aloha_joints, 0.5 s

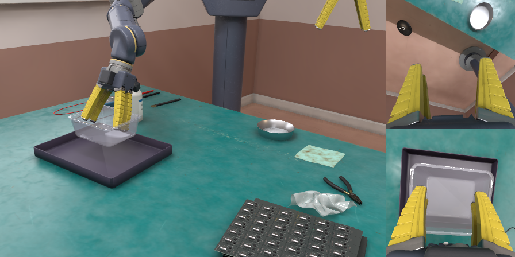R joints 67 29 -74 43 70 -73 77, 837 -441 839, 37 -27 -89, -58 -81 0, 97. L joints 83 43 -74 98 132 -128 88, 610 269 1076, 0 0 -100, -19 -98 0, 110. Camera 1799 -234 1217, -93 4 -37, 3 100 2
[1.455, 0.757, -1.287, 1.706, 2.310, -2.233, 1.533, 1.00, 1.174, 0.500, -1.285, 0.746, 1.230, -1.279, 1.340, 0.88]

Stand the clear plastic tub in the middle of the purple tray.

[1.454, 0.757, -1.286, 1.706, 2.310, -2.233, 1.533, 1.00, 1.161, 0.474, -1.282, 0.680, 1.216, -1.230, 1.297, 0.92]
